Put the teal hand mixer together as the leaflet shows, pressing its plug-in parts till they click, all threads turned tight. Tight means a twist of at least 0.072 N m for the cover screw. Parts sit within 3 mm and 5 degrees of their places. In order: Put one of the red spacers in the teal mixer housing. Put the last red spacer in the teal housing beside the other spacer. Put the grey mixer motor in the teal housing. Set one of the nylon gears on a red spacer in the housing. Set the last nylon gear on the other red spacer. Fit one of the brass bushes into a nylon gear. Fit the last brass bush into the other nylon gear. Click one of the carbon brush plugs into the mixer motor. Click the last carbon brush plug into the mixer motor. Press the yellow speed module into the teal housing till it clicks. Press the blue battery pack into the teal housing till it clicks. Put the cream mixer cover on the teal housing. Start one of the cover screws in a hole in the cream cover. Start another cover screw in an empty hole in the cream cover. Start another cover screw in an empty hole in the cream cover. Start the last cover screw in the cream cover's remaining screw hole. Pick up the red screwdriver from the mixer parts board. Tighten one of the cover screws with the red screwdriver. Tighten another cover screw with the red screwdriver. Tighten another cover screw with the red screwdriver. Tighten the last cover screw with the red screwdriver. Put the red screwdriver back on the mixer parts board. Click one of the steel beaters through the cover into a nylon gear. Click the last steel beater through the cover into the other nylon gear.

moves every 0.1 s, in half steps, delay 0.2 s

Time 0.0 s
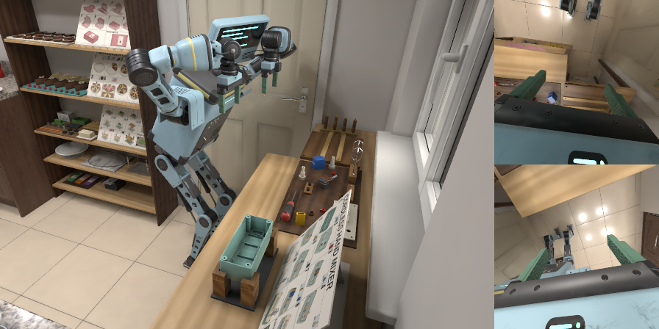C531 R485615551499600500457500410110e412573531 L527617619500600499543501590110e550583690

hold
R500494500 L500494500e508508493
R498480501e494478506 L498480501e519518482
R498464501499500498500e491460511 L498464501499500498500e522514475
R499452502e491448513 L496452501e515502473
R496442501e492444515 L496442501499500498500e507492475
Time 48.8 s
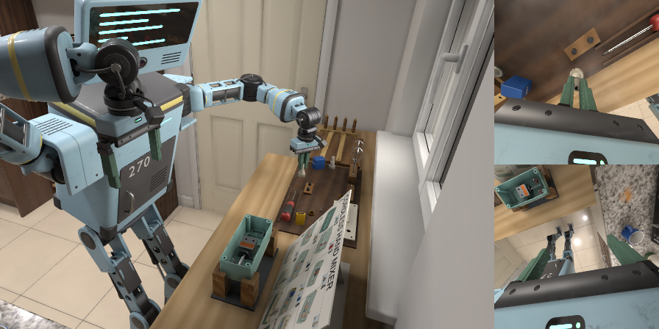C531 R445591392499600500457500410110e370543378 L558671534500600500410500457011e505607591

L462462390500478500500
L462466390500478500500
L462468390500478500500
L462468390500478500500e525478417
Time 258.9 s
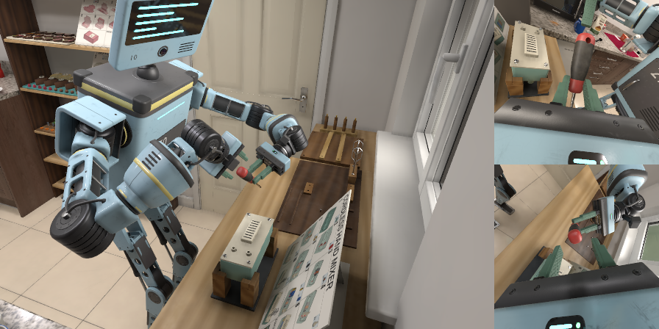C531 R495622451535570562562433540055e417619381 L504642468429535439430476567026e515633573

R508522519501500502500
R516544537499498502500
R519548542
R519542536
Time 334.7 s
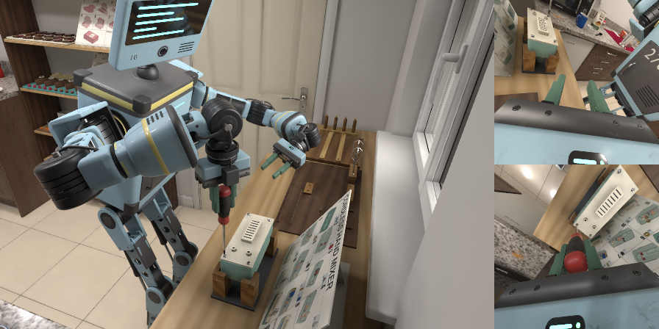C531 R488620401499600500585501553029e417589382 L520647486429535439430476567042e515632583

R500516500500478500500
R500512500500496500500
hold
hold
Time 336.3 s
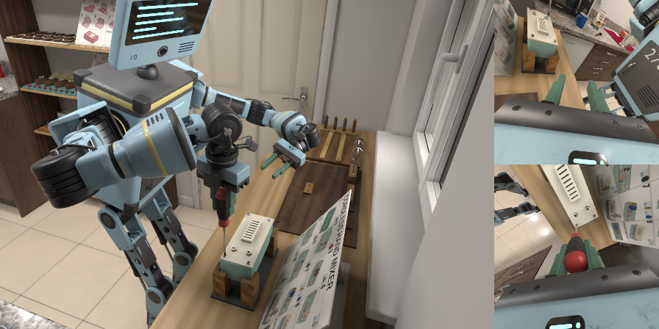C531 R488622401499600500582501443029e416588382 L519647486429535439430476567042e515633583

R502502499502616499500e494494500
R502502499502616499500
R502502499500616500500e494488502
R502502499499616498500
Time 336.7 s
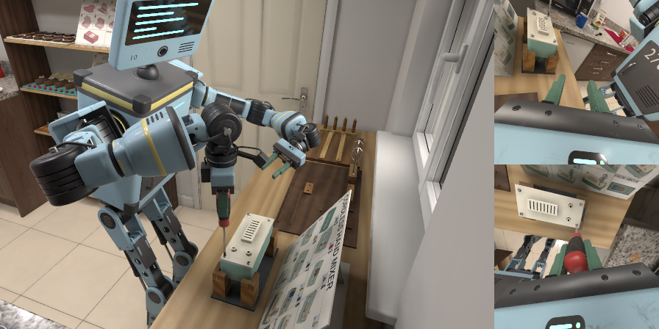C531 R487622401500600500498500400029e415586382 L520647486429535439430476567042e515633583

R502502499499616498500
R502502499499616498500
R501502498500616500500e496492501
R501502498500616500500
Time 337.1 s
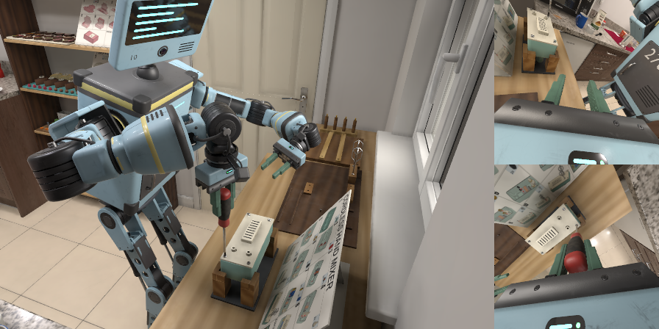C531 R487622401500600500429500430029e415584382 L520647486429535439430476567042e515633583

R501502498500614500500e494488502
R500500500499606498500
R500494500
R501486498498496501500
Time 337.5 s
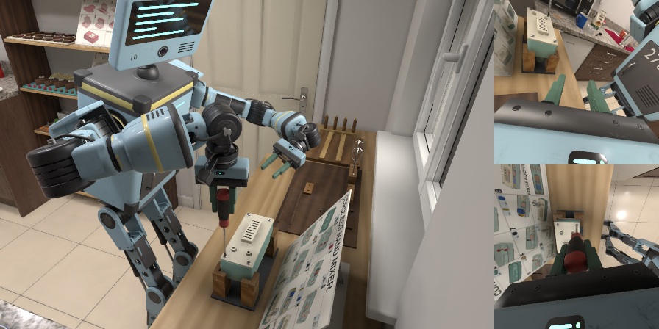C531 R488622401500600501402500520029e414582383 L520647486429535439430476567042e515633583

R501486498498440501500
R501494502500404500500
R498500501500390500500e499506498
R500500500500388500500
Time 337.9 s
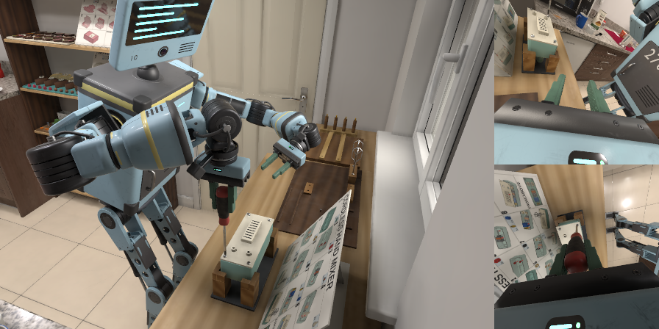C531 R488620401500600500403500524029e414582383 L520647486429535439430476567042e515633583

R500498500498388499500
R500502500498388501500e499506498
R500500500500388500500
R500498500500386500500
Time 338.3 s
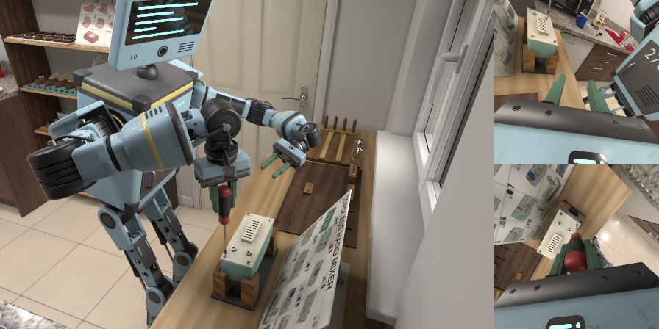C531 R488620401501600500412501453029e415584382 L520647486429535439430476567042e515632583

R500498500498386501500e502504499
R500502500498388501500
R501500502500386500500
R500500500500386500500e502506499
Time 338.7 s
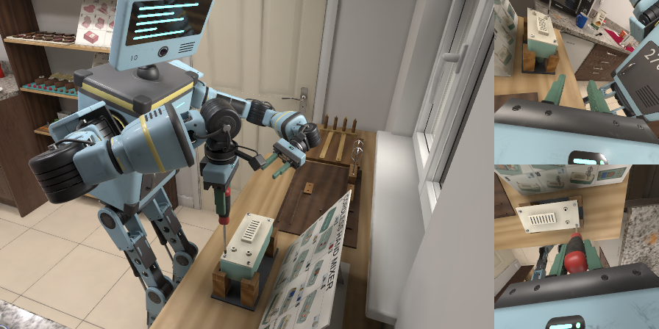C531 R488620401500600500488500401029e415585382 L520647486429535439430476567042e515633583

R499500498499386498500
R500500500499388498500
R500502500498388501500e502504499
R500498500498386501500
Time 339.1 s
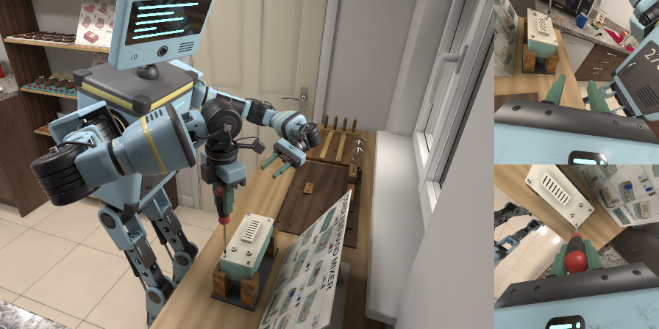C531 R488620401500600501567500426029e416587382 L520646486429535439430476567042e515632583

R500498500498386501500
R500500500499386498500
R500500500499386498500e502504499
R500500500500388500500
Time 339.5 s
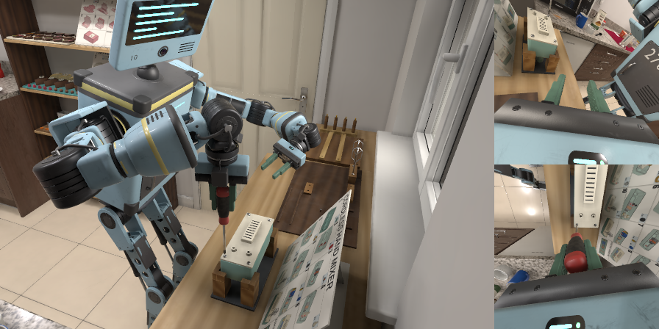C531 R488620401499600500600501502029e417588382 L520647486429535439430476567042e515633583

R501500502500388500500e500500500
R500502500498394501500
R500508500499434498500
R500514500500478500500
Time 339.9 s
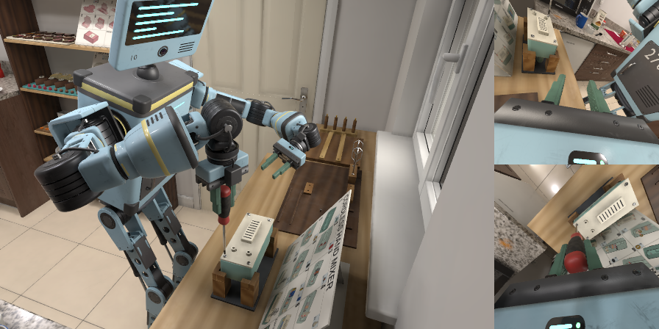C531 R488620401499600500564500577029e417589382 L520647486429535439430476567042e515633583

R499512498500496500500
hold
hold
R500504500500548500500
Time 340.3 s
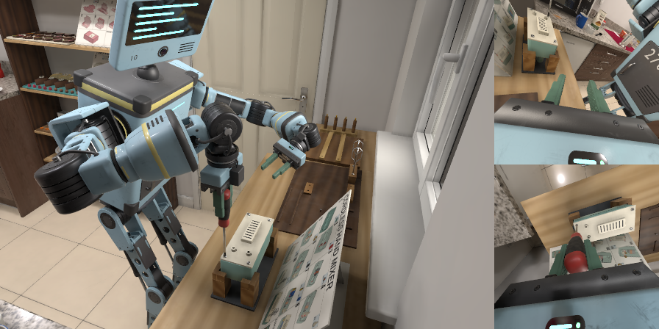C531 R488622401500600500539500592029e417590381 L520647486429535439430476567042e515633583

R500504500501598502500
R500504500501616502500e496490501
R500504500501618502500
R500504500500616500500
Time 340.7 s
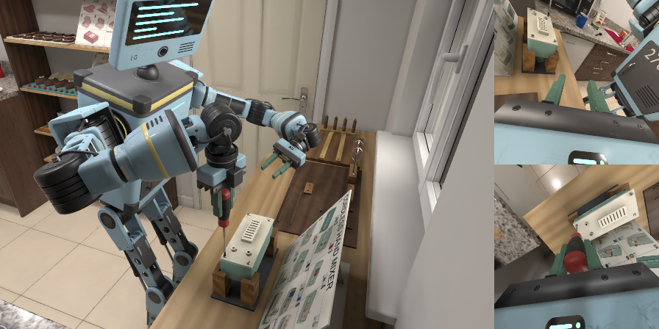C531 R488622401500600500568500573029e417591381 L520647486429535439430476567042e515633583

R500504500502616499500
R500502500502618499500e498494501
R500502500502618501500
R500502500502618499500e496490501
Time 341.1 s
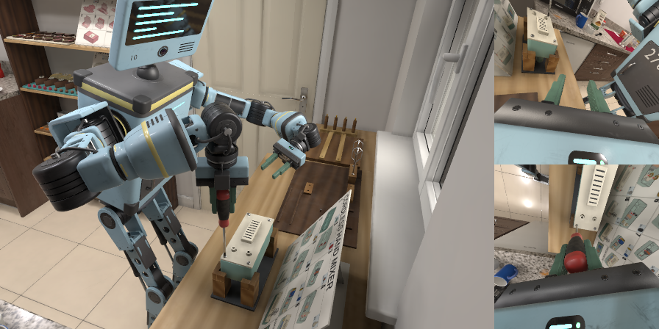C531 R487622401500600500600500495029e416589382 L519647486429535439430476567042e515633583

R500502500500618500500
R502502499500616500500
R502502499502616499500e498494501
R502502499502616499500
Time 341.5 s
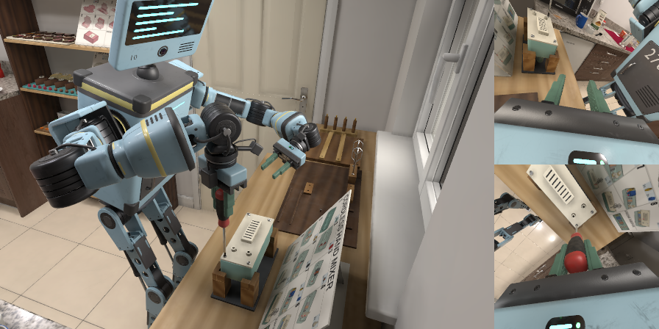C531 R487622401500600500559500419029e415587382 L520647486429535439430476567042e515632583

R502502499500616500500
R502502499500616500500e496492501
R502502499499616498500
R502502499499616498500
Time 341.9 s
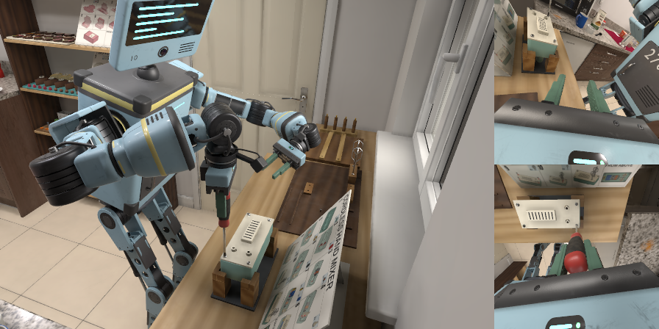C531 R487622401500600501487500401029e415586382 L519647486429535439430476567042e515633583

R501502498499618498500e496492501
R501502498499618498500
R501502498500620500500e494488502
R501502498500620500500
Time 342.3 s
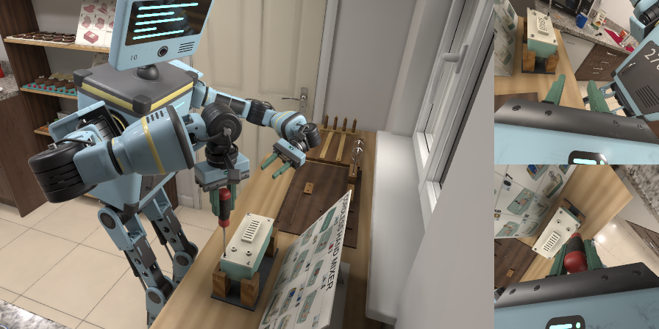C531 R487622401500600500411500454029e415585382 L520647486429535439430476567042e515633583

R501500498500610500500
R501494498
R501486498499502498500
R502484499499448496500
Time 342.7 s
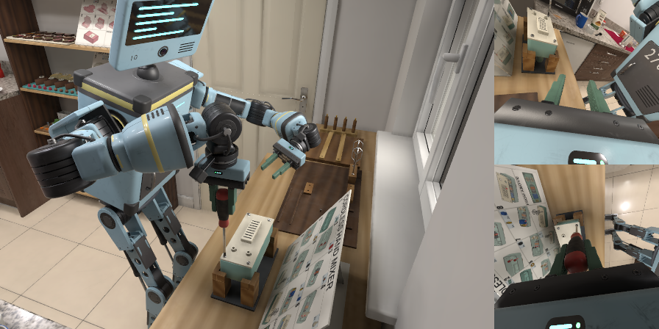C531 R487622401499600500407499536029e414583383 L520647486429535439430476567042e515633583

R498490501498406499500e498496501
R499500502498390501500
R501500502500386500500
R500502500500386500500
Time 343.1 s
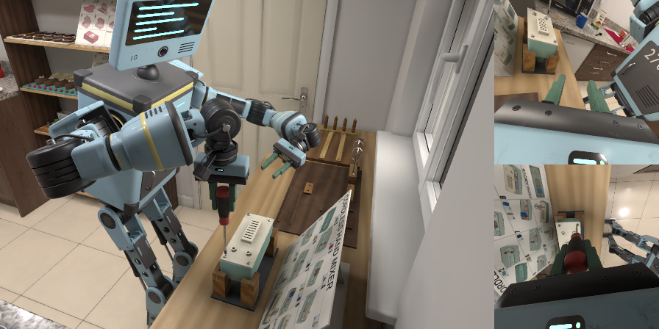C531 R488620401501600500400501505029e414583383 L520647486429535439430476567042e515633583

R500500500498388501500e502504499
R500500500498388501500
R500500500500386500500
R500502500500386500500e502504499
